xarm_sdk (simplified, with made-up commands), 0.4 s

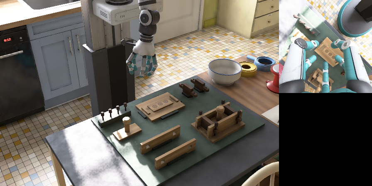R 431 -127 212, 1 -21 -98, 24 95 -20, 63, tips 0 -43 147, 36 -12 147, 22 31 147, -22 31 147, -36 -12 147. Base. Camera 1451 -829 956, -68 46 -57, 57 82 -2
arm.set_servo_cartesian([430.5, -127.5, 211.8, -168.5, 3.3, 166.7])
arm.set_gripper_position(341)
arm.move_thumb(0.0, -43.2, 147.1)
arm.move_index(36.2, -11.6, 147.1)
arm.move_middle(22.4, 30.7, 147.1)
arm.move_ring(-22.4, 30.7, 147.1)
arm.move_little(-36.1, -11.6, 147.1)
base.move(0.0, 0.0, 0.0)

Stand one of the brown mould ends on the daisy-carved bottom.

arm.set_servo_cartesian([462.7, -72.3, 201.8, -179.5, 9.6, 142.0])
arm.set_gripper_position(247)
arm.move_thumb(0.0, -32.7, 145.1)
arm.move_index(26.0, -8.3, 144.0)
arm.move_middle(16.0, 22.1, 144.0)
arm.move_ring(-16.1, 22.0, 144.1)
arm.move_little(-26.2, -8.4, 144.0)
